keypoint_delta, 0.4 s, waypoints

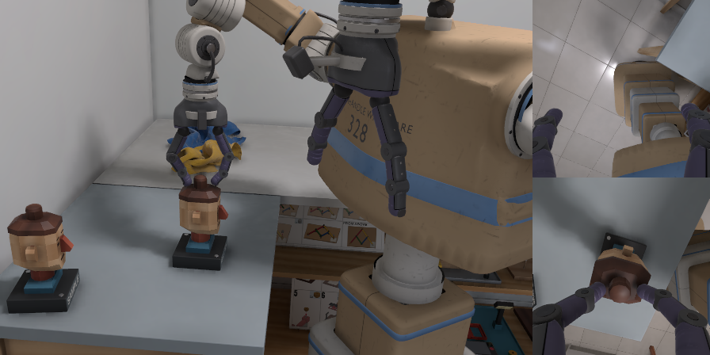R -104 354 863, 0 100 -1, 98 0 19, 34, tips 0 -25 146, 0 25 147. L 100 201 514, 0 100 0, -46 0 89, 126, tips 0 75 146, 0 -74 147. Base. Camera 1299, 2 37 93, 100 -4 0

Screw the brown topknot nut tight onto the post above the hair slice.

R500500500529499458472499543t500500500i500500500 L500500500500500500500500500 B500500500
